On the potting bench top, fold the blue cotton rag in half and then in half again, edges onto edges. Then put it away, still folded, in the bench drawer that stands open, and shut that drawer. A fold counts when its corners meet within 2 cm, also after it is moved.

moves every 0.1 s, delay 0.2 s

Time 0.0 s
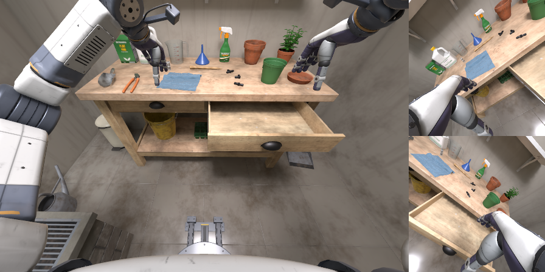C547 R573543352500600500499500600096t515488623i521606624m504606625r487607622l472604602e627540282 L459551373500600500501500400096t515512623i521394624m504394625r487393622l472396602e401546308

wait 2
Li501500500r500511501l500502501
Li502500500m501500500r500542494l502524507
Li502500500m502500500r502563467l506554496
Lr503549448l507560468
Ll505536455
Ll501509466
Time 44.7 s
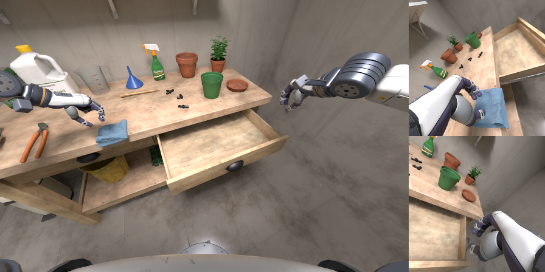C547 R576574361499598521495479598022t515528624i524565625m506565625r490540566l478540559e634533265 L392587351507599508434511425027t515474625i524432625m506432625r490460566l478461560e361561253

L501502496504493498500t500515500i500485500
L503504493507490497500
L505505491509487497500
L506505490510484497500
L506505490510484496500
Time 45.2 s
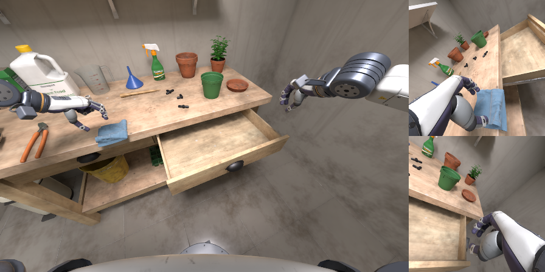C547 R576574361499598521495479598022t515528624i524565625m506565625r490540566l478540559e634533265 L393588349508598518446520418060t515490625i524416625m507415625r490460566l478461560e359555242

L505505490510484496500
L505505491510485496500
L505504492510486496500
L505504492508488497500e502490486
L505504493507489497500e501499489
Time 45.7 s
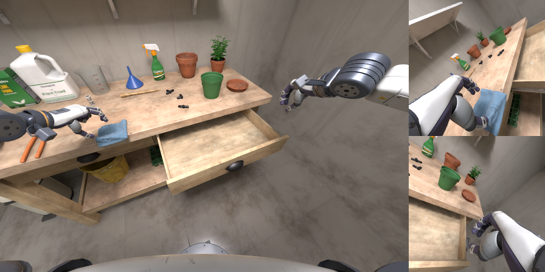C547 R576574361499598521495479598022t515528624i524565625m506565625r490540566l478540559e634533265 L395590345507593537472537412060t515491625i524416625m507415625r490460566l478461560e360542229

L504504494507489497500e500507490
L504504494507489497500
L504504494508488497500
L504507494509486497500
L504510495511485498500
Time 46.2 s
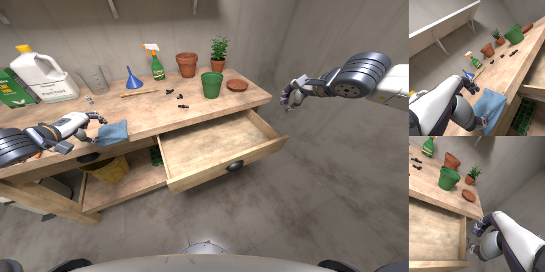C547 R576574361499598521495479598022t515528624i524565625m506565625r490540566l478540559e634533265 L398592342502587549491549413060t515491625i524416625m507415625r490460566l478461560e360545223

L503515498512485500500
L502519500512485501500
L502521501512485502500
L502521502512485502500
L501521503511485502500
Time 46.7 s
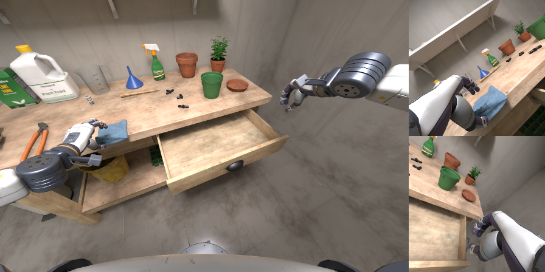C547 R576574361499598521495479598022t515528624i524565625m506565625r490540566l478540559e634533265 L399600341487575565513566426060t515491625i524416625m507415625r490460566l478461560e359552230

L500520505510487502500
L497517509509491503500
L495513513506495502500
L493508515503497501500
L493503514
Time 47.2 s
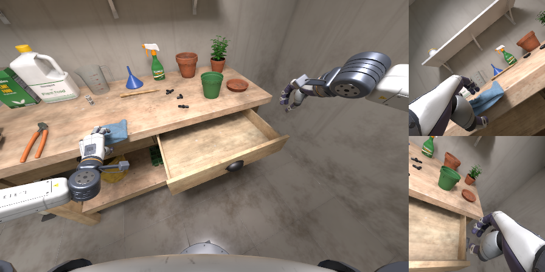C547 R576574361499598521495479598022t515528624i524565625m506565625r490540566l478540559e634533265 L398609345472563573523578442060t515491625i524416625m507415625r490460566l478461560e360561247

L495500511501500501500
L496499507
L498499503500500500500
hold
hold
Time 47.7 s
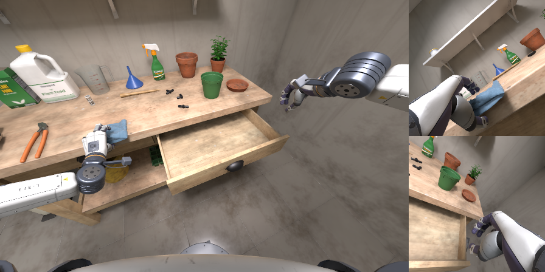C547 R576574361499598521495479598022t515528624i524565625m506565625r490540566l478540559e634533265 L395609350471561573523579443060t515491625i524416625m507415625r490460566l478461560e361562249

hold
L501499499t500495500i500505500m500505500
L501498499
L501496499t500495500i500505500m500505500
L500495498t500496500i500505500m500505500
L500494498t500496500i500505500m500505500
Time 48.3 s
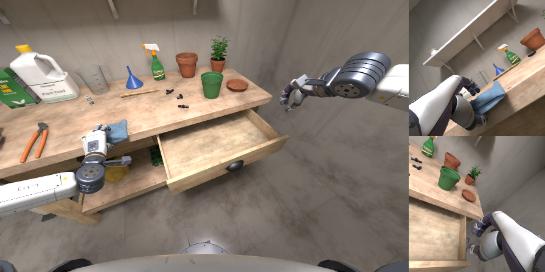C547 R576574361499598521495479598022t515528624i524565625m506565625r490540566l478540559e634533265 L395608349471561573523579443051t515486625i524421625m506420625r490460566l478461560e361562249

L500494498t500496500i500505500m500505500
L501494499t500496500i500505500m500505500
L500494500t500496500i500505500m500505500
L500495501t500495500i500505500m500505500
L499496501t500495500i500505500m500505500
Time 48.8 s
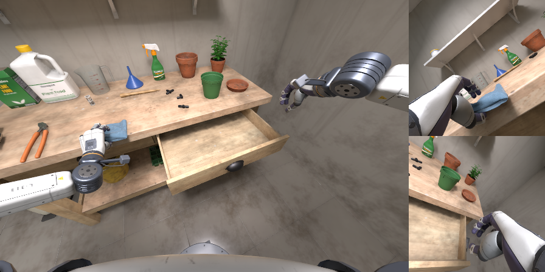C547 R576574361499598521495479598022t515528624i524565625m506565625r490540566l478540559e634533265 L395605349471561573523579443037t515480625i524429625m506428625r490460566l478461560e360561247

Lt500495500i500505500m500505500
L500499501t500495500i500505500m500505500
Lt500495500i500505500m500505500
L500501500t500494500i500505500m500505500
L500502499t500495500i500505500m500505500
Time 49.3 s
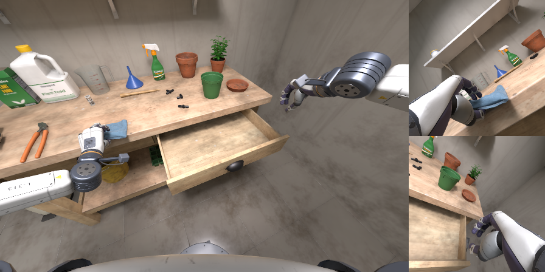C547 R576574361499598521495479598022t515528624i524565625m506565625r490540566l478540559e634533265 L395604349471561573523579443021t515473625i524437626m506436625r490460566l478461560e360560247

L500503498t500494500i500505500m500505500
L501503498t500494500i500506500m500505500
L501503498t500494500i500506500m500505500
L501503498t500494500i500506500m500505500
L501503498t500494500i500506500m500505500
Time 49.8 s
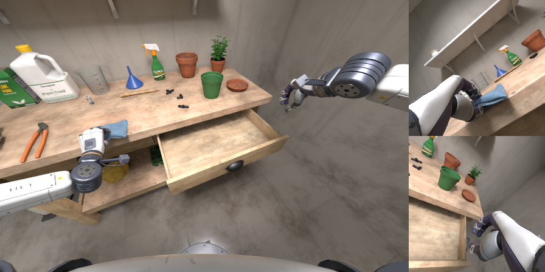C547 R576574361499598521495479598022t515528624i524565625m506565625r490540566l478540559e634533265 L396605348471561573523579443004t515464625i524445626m506444625r490460566l478461560e360561247

Lt500494500i500507499m500506500
L500501499t500491499m500506499
Lt500493498m499503498
Lt501487496i498506498m499506497r500500499l500499499
Lt502482493i497509497m499509495r500500497l501500497
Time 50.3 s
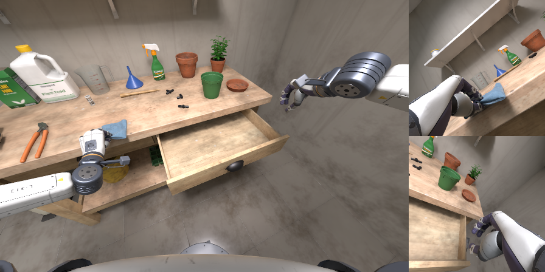C547 R576574361499598521495479598022t515528624i524565625m506565625r490540566l478540559e634533265 L396606348471561573523579443000t515462626i525450626m507447627r490460566l478461560e360561247

Lt502480493m499510495l501499497
Li496509497r500500497
Lt502480493r500500497l501500498
L500499501499501500500l500500498
L499496502497501499500r500500497l500500498
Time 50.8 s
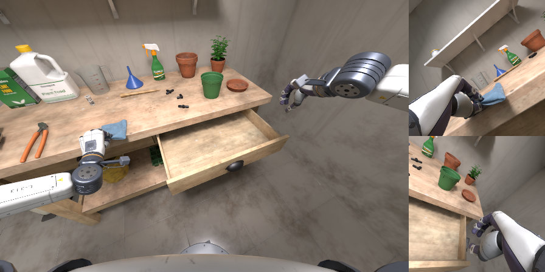C547 R576574361499598521495479598022t515528624i524565625m506565625r490540566l478540559e634533265 L396606348471561573523579443000t514462626i524451625m506448626r490460562l479460556e360561247

L498490504493502498500l500500498
L496483507489504497500r500499497l500499498
L495478509486506496500l500499498
L496476510484507495500l500499498
L499476510484508495500r500499499
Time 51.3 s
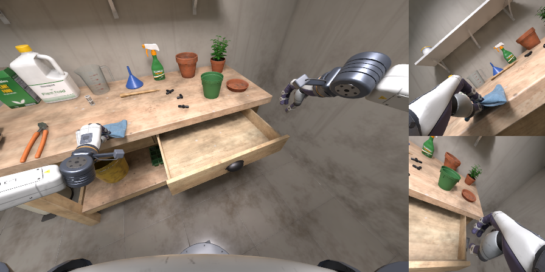C547 R576574361499598521495479598022t515528624i524565625m506565625r490540566l478540559e634533265 L394601350477573565523569431000t514462626i524451625m506448626r490459558l478460553e359556242

L503477509485508496500l500499499
L507479508486510497500r499499499
L512481508488513499500r499499499
L516482507490515500500r500499499
L520484506491516501500r500499499
